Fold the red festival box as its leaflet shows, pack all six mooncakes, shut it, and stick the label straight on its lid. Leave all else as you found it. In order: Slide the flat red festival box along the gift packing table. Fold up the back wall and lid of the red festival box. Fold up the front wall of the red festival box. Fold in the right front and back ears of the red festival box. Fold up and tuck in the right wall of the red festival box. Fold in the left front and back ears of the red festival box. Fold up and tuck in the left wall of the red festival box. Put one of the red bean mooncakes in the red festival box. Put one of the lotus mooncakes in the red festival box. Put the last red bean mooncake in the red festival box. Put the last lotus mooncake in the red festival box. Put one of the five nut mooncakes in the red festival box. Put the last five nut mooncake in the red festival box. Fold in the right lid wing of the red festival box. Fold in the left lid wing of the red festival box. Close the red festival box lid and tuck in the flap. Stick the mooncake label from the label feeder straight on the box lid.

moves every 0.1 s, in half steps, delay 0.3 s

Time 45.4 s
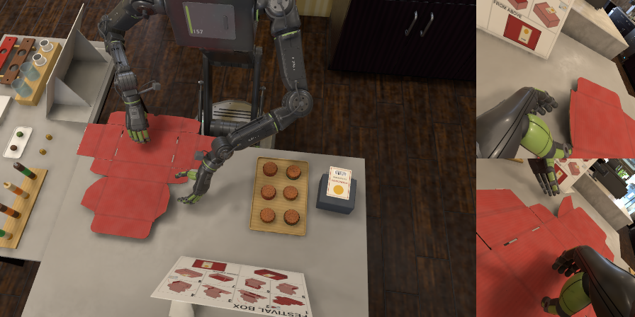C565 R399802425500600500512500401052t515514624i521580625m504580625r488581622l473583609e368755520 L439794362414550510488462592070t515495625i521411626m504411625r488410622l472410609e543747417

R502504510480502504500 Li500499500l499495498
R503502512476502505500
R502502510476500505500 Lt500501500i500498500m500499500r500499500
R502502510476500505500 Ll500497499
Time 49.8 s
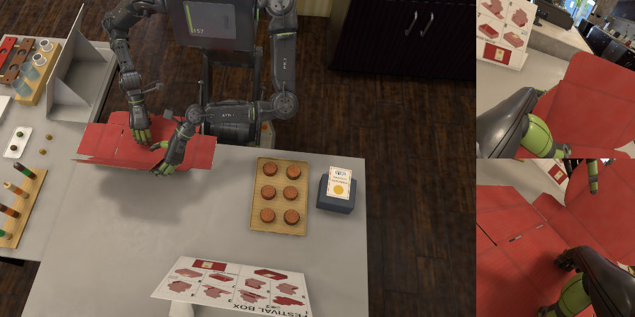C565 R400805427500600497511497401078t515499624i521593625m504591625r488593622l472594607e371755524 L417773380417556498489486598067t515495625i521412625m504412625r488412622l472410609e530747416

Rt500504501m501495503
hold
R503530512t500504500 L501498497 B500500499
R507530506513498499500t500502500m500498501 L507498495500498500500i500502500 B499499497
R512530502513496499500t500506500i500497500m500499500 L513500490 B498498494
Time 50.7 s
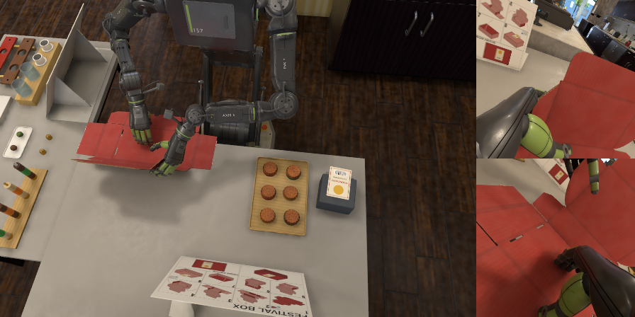C565 R401806427499600497511497401078t515499624i521594625m503592624r488593622l472594607e371756524 L418773380417556498489486598067t515495625i521412626m504412625r488412622l472410609e530747416

R532528478511492500500t501504501i500497501 L543498473500494500500 B493493482
R534528474509492500500t500503500 L545498469500492500500 B493493481
R537528472509492500500t500504500i500496500 L548500466500492500500i501501500e538492500 B493492479
R539528470511490499500t501509500i500494500m500498501 L551500467500492500500i501501499e539490499 B492491478
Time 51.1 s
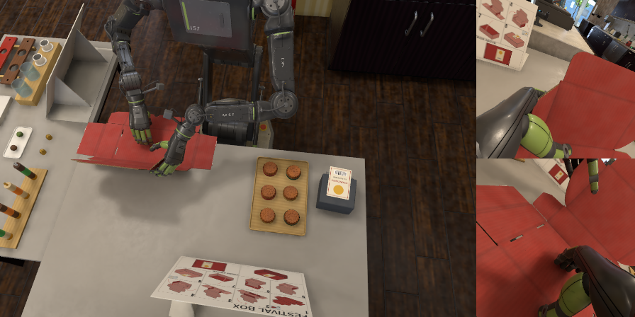C565 R400806428500600497511498401078t515501625i521594625m504592624r488593622l472594607e372760524 L418773380417556498488487598068t515495625i521412626m504412625r488412622l472410609e530746415

R540528469511490499500t501509501 L552498465498490501500e540492500 B492491477
R540528468509490500500t501506501i500495501m500499502 L552498466498490501500 B492491477
R539528467509490500500t501505501i500496501 L553498464500490500500 B491491477
R538528469509490500500t501503500 L551500464500492500500 B491491477
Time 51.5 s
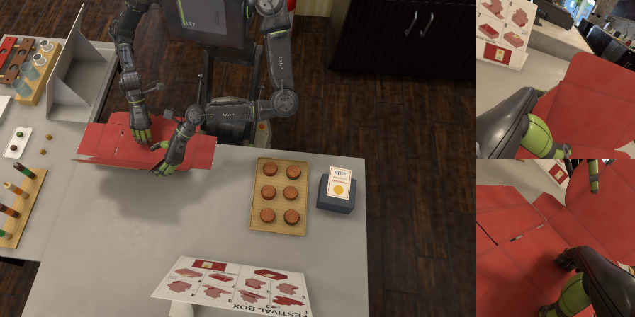C565 R400806428500600498511498401077t515501624i521594625m504592624r488593622l472594607e374765524 L418773380417556498489486598067t515495625i521413625m504412625r488412622l472410609e530745415

R538528470509490499500i500497500m501500501 L550498466500492500500i500500501 B492491478
R536528471509492499500 L548498468500492500500e536488501 B493492479
R532528475509492499500t500502500 L541500471500492500500e532486498 B493493481
R529526478510492501500 L538500475500494500500i500502500 B494493482
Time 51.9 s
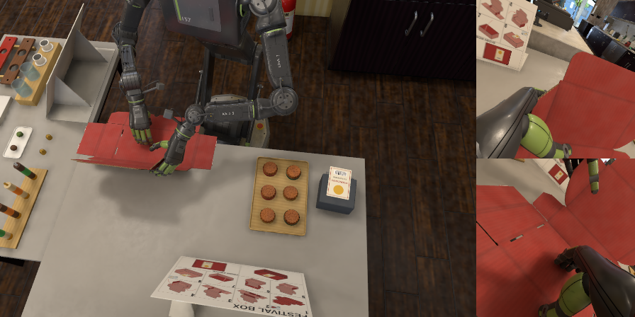C565 R400806428500600497511497401077t515501624i521594625m503593624r488593622l472594607e376769525 L418773380417556498489487598068t515495625i522412625m504412625r488412622l472410609e530744416

R526526482510494500500t500502501i500498501m500500502 L533500477499494498500 B494493484
R522526487509494499500 L528498480499494498500 B495495486
R516526491t500501500 L519498486500496500500i500503501 B496496489
R512528496508496501500 L515498489500498500500 B497497492
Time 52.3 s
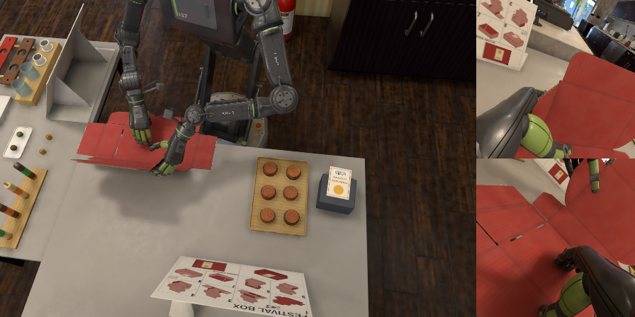C565 R400806428500600498511498401078t515501624i521595625m504593623r488593622l472594607e378772525 L418773380417556498489487598068t515495625i521411625m504412625r488412622l472410609e530741417

R508528501t501505500i500495500m500498501 L510500493 B498498495
Rt501504501m500498502
R500530510t501503501i500496501 Li500503500
Rt501502500
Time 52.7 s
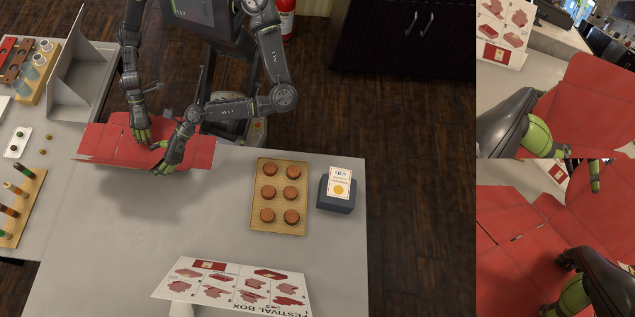C565 R400806428500600497511497401077t514502624i521595625m504594624r488593622l472594607e379773525 L417773380417556498489487598068t515495625i521411626m504412625r488412622l472410609e529740418

R498532511t501501500m500499502
Rt501503500 Li500503500
Rt501503500
Rt501502500i500498500
hold
Li500502500
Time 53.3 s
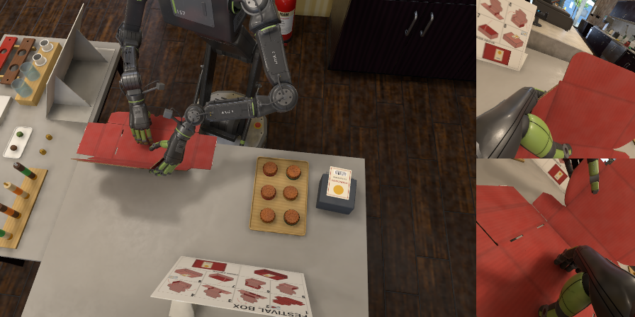C565 R400806428500600497511497401077t514501624i521593626m503593624r488593622l472594607e379773525 L417773380417556498489487599067t515495625i521412626m504412625r488412622l472410609e529740418

Rt501501500
Ri500499500 L498500504i501501500
L499494536492490499500
L501488574482478499500
R500532513 L502486599480472500500e472558536
L501490604483470501500e459560539
Rt501501501 L502500602488470501500i499502500e451560542
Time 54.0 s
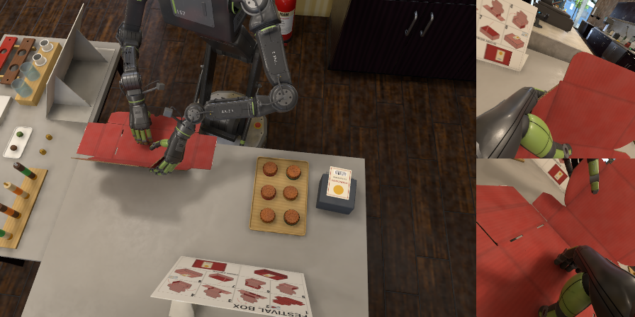C565 R400806428500600497511497401077t514500624i521593625m503592624r488593622l472594607e379773525 L418773382418556495486489598068t515495625i521412625m504412625r488412622l472410609e529742419

R498534511 L505510602491472502500i499500500e448560550
L508522597496476501500i500499500e455556557
L509534594498482501500r500503500e468564577
L509544588498486501500i500499500r500504500e485572602
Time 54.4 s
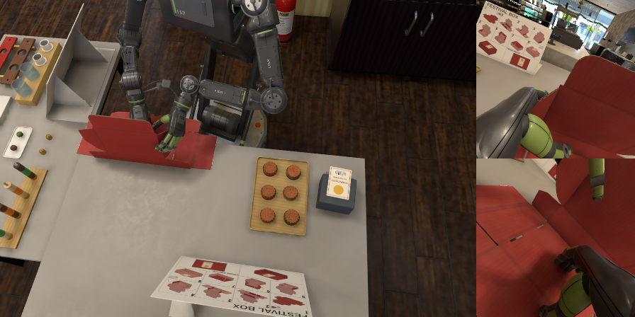C565 R400806428500600497511497401077t514501624i521594625m503593624r488593622l472594607e379773525 L419771403421554471466501594068t515495625i521414625m504411626r488409622l472410609e522755427

L510548580500488500500r500505500e497568615
L503520528500496500500r500506500e508534564
L495490464502508499500r500508500e516494491
L492468420503514500500m498506499r500509501e520472450
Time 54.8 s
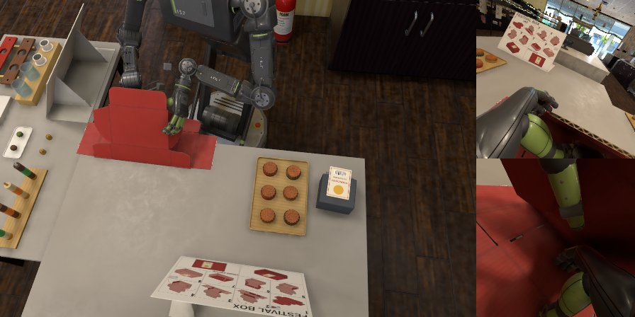C565 R400806428500600497511497401077t514501624i521593625m503592624r488593622l472594607e379773525 L421777422426553459453504588068t515495625i521413625m504412625r487408621l472410609e515768443

L489460406504516502500m499503500e521462439
L489466403507518500500m500501500e526456438
L491474402509520498500m500499500e531452439
R498536511 L495486401512524499500r500501500e535446441
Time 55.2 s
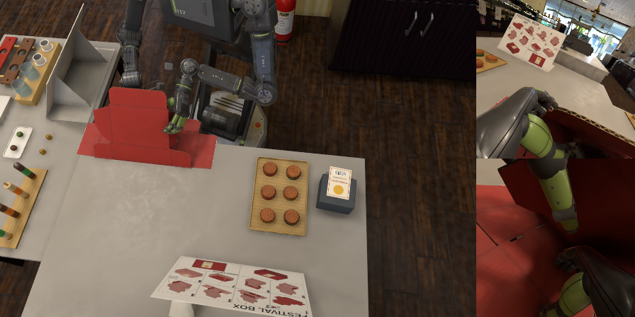C565 R401806428500600497511497401077t514501624i521594625m504593624r488593622l472594607e379773525 L421776419425553460456505590068t515495625i521412625m504412625r487412621l472410609e518769445

L498498398517526499500e539442443
L507510400517526499500r500497500e542442453
L517520404513524500500r500496500e543446465
L538522418e545460481
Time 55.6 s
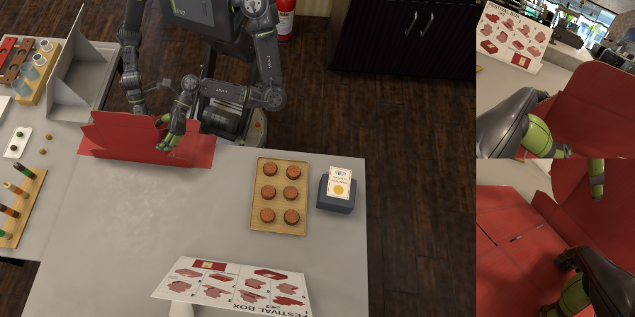C565 R400806428500600497511497401077t514501624i521593625m504592624r488593622l472594607e379773525 L419771399420555476470499596068t515495625i521412625m504412625r487416622l472410609e524759432

L560520437503498498500e546476498
L574516462501484494500e546488511
R498534511 L575508480500476490500i500499500r500499500l500499500
L563502500497486480500
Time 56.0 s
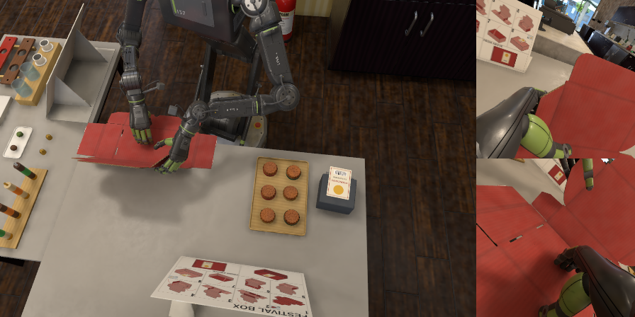C565 R401806428500600497511497401077t514500624i521593625m504592624r488593622l472594607e379773525 L423774380417556494486489598068t515495625i521412625m504412625r487412622l472410609e533748424

L546496515497502470500t500501500i500499500m500499500r500499500l500498499
L531496527498516461500i500499500
L521494534499524458500t500502500i500499500m500498500r500499500
L515494536500528457500i500499500m500499500
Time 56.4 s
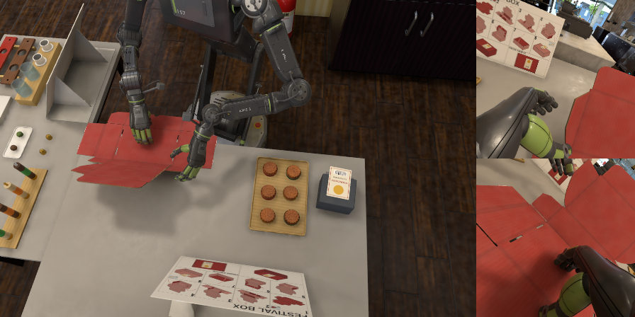C565 R401806428500600497511497401077t514500624i521593625m504592624r488593622l472594607e379772525 L439776375423562485474491596068t515495625i521412625m504412625r487411622l472410609e542745426

L515494536499530456500i500498500m500499500r500498500l499496499
L515494536499530456500i500499500m500499500e493464475
L514494535500528457500e489466476
L508496524500520470500
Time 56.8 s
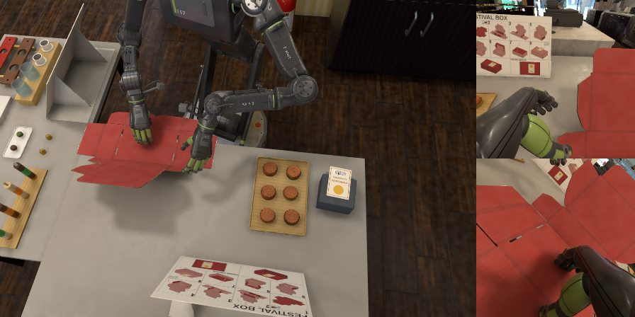C565 R401806428500600497511497401077t514500624i521593625m504592624r488593622l472594607e379772525 L445775382443582494488499599071t515496625i521411625m504410625r487410622l473411609e545738423

hold
hold
hold
hold
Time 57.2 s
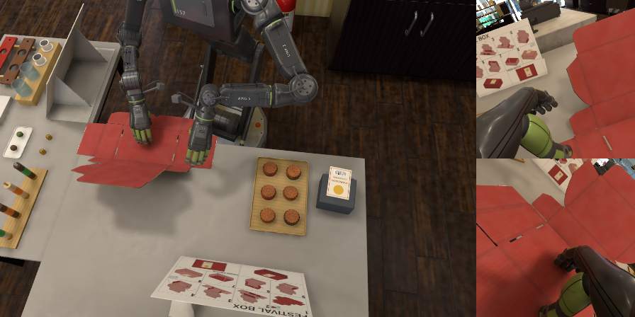C565 R401806428500600497511497401077t514500624i521593625m504592624r488593622l472594607e379772525 L450774389468595502507500600072t515497625i521410625m504409625r487409622l472408608e543732418

hold
L496500498
L493500498
hold
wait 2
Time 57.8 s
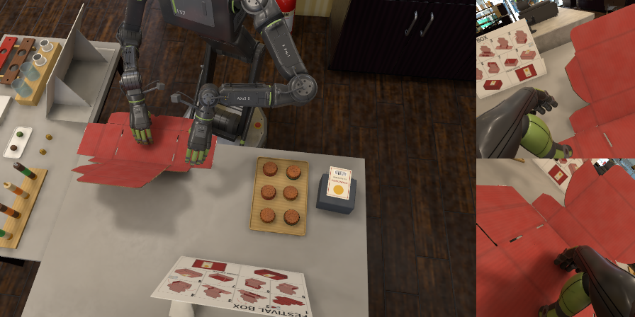C565 R401806428500600497511497401077t514500624i521593625m504592624r488593622l472594607e379772525 L449774389469595502508500600072t515497625i521410625m504409625r487409622l472408608e543732418

R496520508512492499500
R494508502512482499500t501500500i500501500m500502501r500501500l500501500
R488508491510468500500t500498500i500501500m501502501r500502500l500502499
R484508485507454500500t499497500i500503500m501505501r500503500l500503499 L495502506497500500500
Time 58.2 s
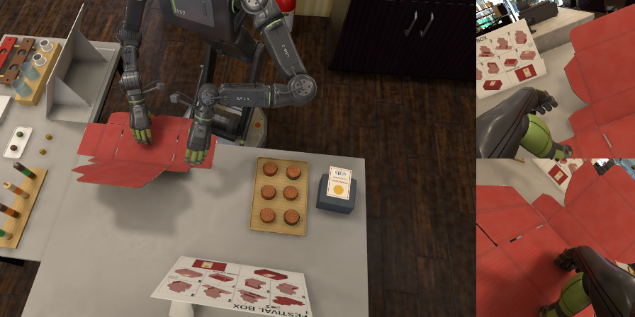C565 R401806428500600497512497401077t514500624i521593625m503592624r488593622l472594607e379772525 L449774389469595502508500600072t515497625i521410625m504409625r487409622l472408608e543732418

R481508482506448498500t499497500i500504500m501508501r500503500 L478518537486502501500
R480508480504448499500t500497500i500506500m500511501r500503500l500503499 L456536571472506503500
R480508480504450499500t500498500m500513502 L447540588468510507500
R480508480504448499500t500497500i500503500m499515501r500503500l500502499 L446536594466514508500e454564525
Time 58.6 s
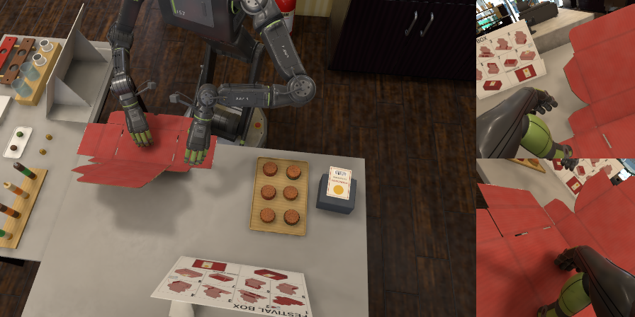C565 R398805425500600501537501407079t515498625i521594625m504590624r488596622l472597606e372768520 L448775390469595500508502600072t515497625i521410625m504409625r487409622l472408608e542732418

R480508480506448501500i500501500m499515501 L450528593464516509500e455558527
R481510479506448501500t500497500i500502500m499516500r500503500l500503499 L453522596463518511500e459558531
R483510478506448501500m499513500 L454518598462522513500e462556536
R484510479506448501500t500498500i500502500m499512500r500503500l500502499 L457516598461524515500e463550538
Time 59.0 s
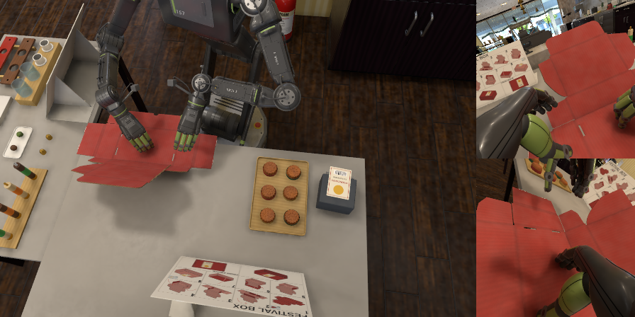C565 R394805420501600501569501428089t515494624i521600625m505597625r488599622l472599605e365762510 L437783408464591481515526595072t515497625i521410625m504409625r487409622l472408608e534745422

R484508479506448501500 L462520599458522511500e460550543
R484510479504450502500t500498500i500501500m499507500r500502500l500501499 L468528600458516507500e452550549
R489518486504458502500i500501500m499504500 L478546597456508498500e445552560
R492528493505470504500m499501501 L488560587456500491500e445550567
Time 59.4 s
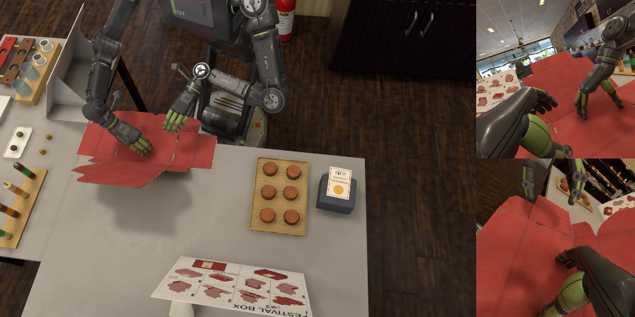C565 R389805415501600503591500459096t515491624i521603625m504608625r488602622l472602604e365756497 L426786429451579463526554580072t515497625i521410625m504409625r487409622l472408608e525757430

R497534500m499499501 L495574559463496488500e454540562
R501542504505494506500m499497501 L497578530475494487500e466528548
R500548507t495501500m500495502 L500552507486496491500
R499554508t494502500m500494502
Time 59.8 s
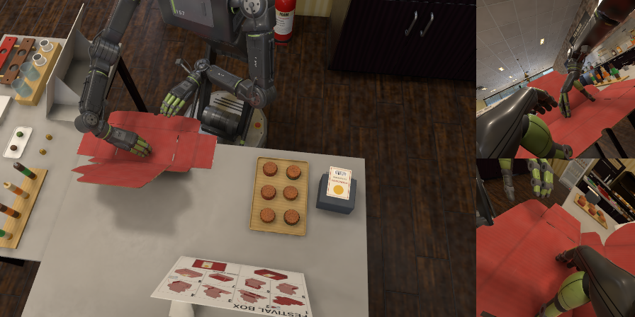C565 R387805412502600503599498484096t519490623i521604625m503612624r488604622l473599605e369749483 L422796448451565442531575558072t515497625i521410625m504409625r487409622l472408608e514768442

Rt493503501m500494503
Rt492504501m500493504
R496554508t491506501m500492504 L497502492502500499500
R498502494500500500500t490506501i500501500r500501500l499504498 L498502494
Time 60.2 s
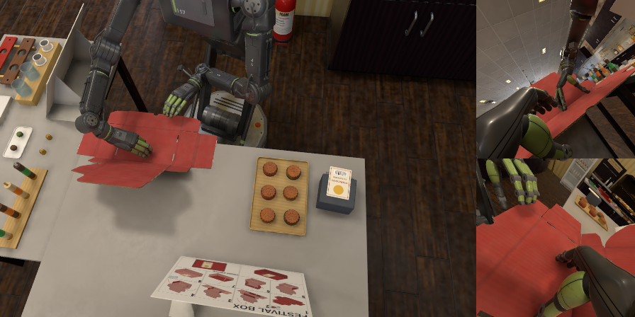C565 R387806411503600502599497485096t520487622i521603625m504610623r488604622l473599605e370748482 L422805451456561434534579551072t515497625i521410625m504409625r487409622l472408608e509771449

Rt489508501i500502500m499491505
Rt491507501 L499498498
R502508503t496505501i500501500m499499501
Rm499500500
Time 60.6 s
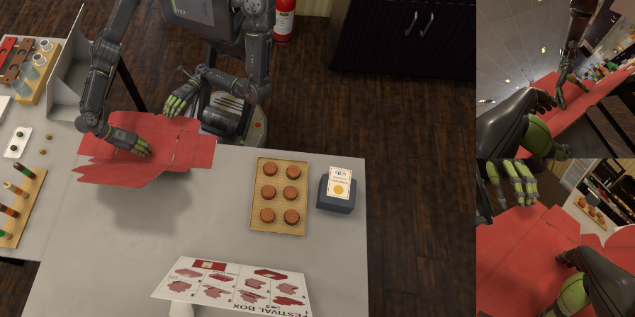C565 R387805411504600501599497484096t513489623i521603625m504604626r488604622l472601604e369748482 L422805450456562435534579551072t515497625i521410625m504409625r487409622l472408608e510771449

Rt499504501i500499501m499498499r500499500
R502512503t501503501m499499499
R502518503t502503501
R501522504t503503501
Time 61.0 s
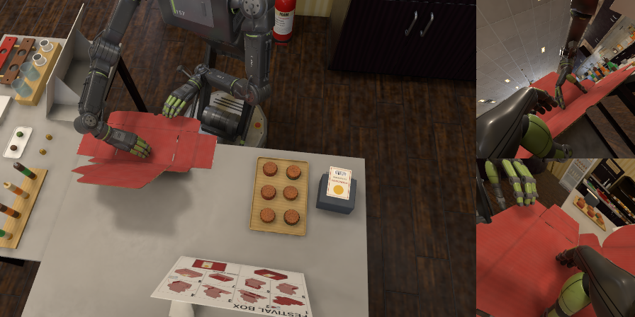C565 R387805410504600501599496484096t509491623i521605625m504604626r487605622l472603603e369748482 L422805450456562435534579551072t515497625i521410625m504409625r487409622l472408608e510771449

R501524504t504503501m499499500r500501500
R499526506t505503501
R499528506t505504502m499500501
Rt506505502
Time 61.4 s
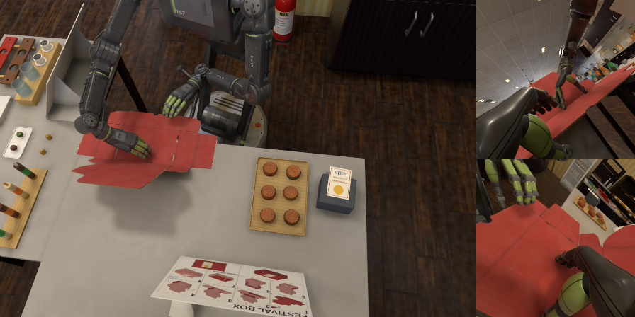C565 R387805410503600500599497485096t510490623i521602626m504603625r488604622l472603603e370748482 L422805450456562435534579551072t515497625i521410625m504409625r487409622l472408608e510771449

Rt506505502m498501502
Rt507505502i500503499m498502502
Ri500502499m497502502
Rt507505502
R499530508t507505502 L494498482
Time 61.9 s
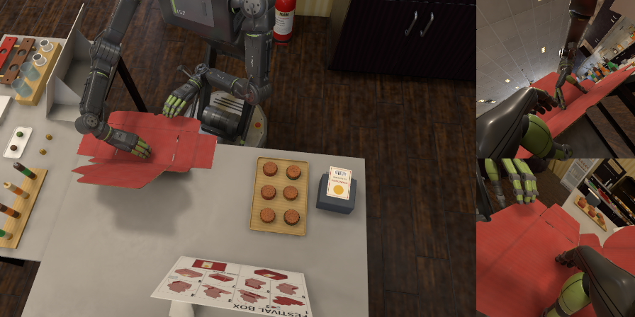C565 R388805409503600500599497485096t512489623i521602626m505602624r487605622l472603603e370748481 L422805450456562435534579551072t515497625i521410625m504409625r487409622l472408608e510771449

Rt508505502i500503499m497503501 L484496459
Rm496503501 L481484452503498498500
Rt509505502 L483466458511496494500
L486456465520496487500e500480467
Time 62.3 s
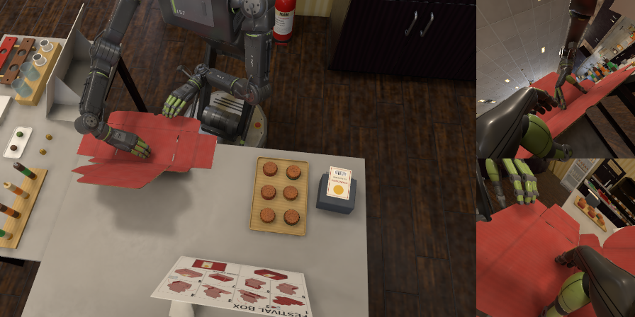C565 R387805410503600500599497486096t513490623i521600626m505603625r487605622l472603603e370748481 L421805449456562435534579551072t515497625i521410625m504409625r487409622l472408608e509771448

L488450464527494482500t500498500e498478464
Rt509505501m497503501 L487450457533492480500e495478466
R500532510 L486458448535490481500t501492501e489480468
Rt510505501 L487468440537484482500t502491501e481482475
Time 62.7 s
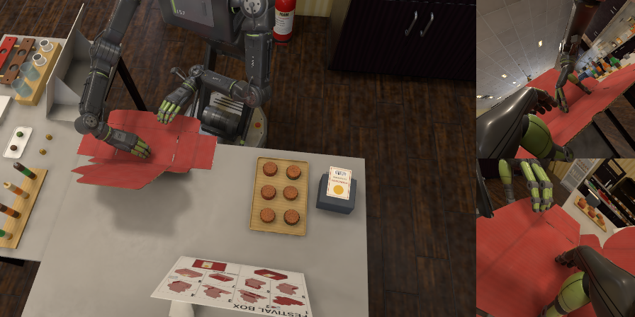C565 R387805409503600499599497486096t513490624i521601626m504603625r487605622l472603603e370748481 L418800441461569439537573558077t514502624i521410625m504409625r487409622l472408608e509768443

Rt510506502m498504501 L490480437535476483500t502491501e471486485
L492490433532472486500t502490501
L494498432529468488500t501489501
R500532510t511506502m499504501 L497508430524466492500t501488501
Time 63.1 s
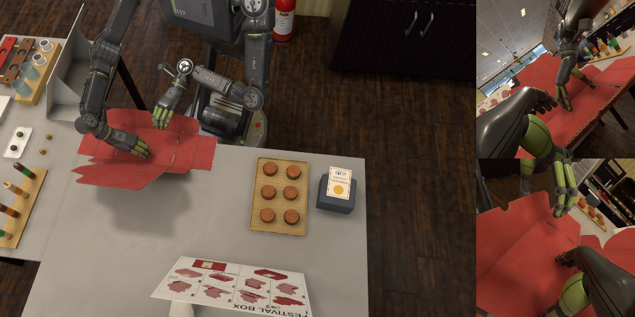C565 R387805409503600499599497486096t513489623i521601626m503603625r487605622l472603603e370748481 L417792432476587457540549577078t514502624i521410625m504409625r487409622l472408608e507764437

L496518432514468495500t501488501
L493512465508476497500t502488501
L486496515509488498500t502488501
L476494548513498498500t503489501e464502515
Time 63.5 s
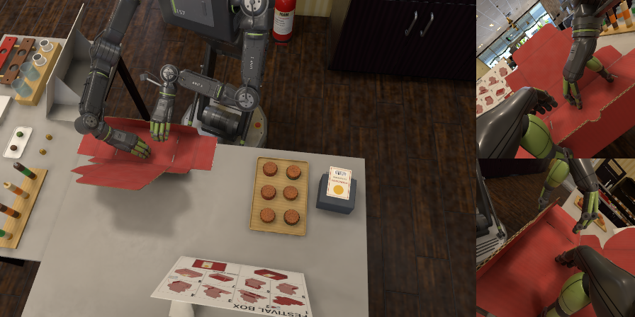C565 R387805409503600499599497486096t514490624i521601626m503603625r487605622l472603603e370748481 L416792419492596474525527593076t514501624i521410625m504409625r487409622l472408608e500762436

L470506553518500497500e460502520
Rt510505501m498504500 L468522544522500496500t502496500e463506523
L473536533526500495500t502499500e471508525
L481546522523500497500t501501500e483508521
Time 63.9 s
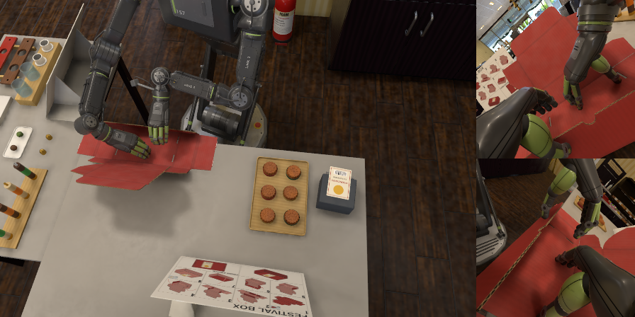C565 R387805409503600499599497486096t515490624i521601626m504603626r487605622l472603603e370748481 L414793420497598482516518597068t514492625i521410625m504409625r487409622l472408608e494763438

L490548510514500499500t501502500e495508516
L497546502t500503500e501508512
L500540500t500504500e503506508
Rt509505501m497504501 L502528499t500503500
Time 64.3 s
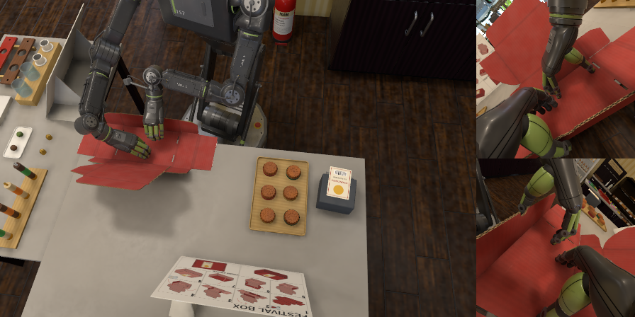C565 R387805409503600499599497486096t515490624i521601626m504604625r487605622l472603603e370748481 L408800429500600499516501599066t516490625i521410625m504409625r487409622l472408608e488764443

Rt509504500 Lt499503499
Rt510503500 Li500499500
Lt499502500m501499502
Lt499501500
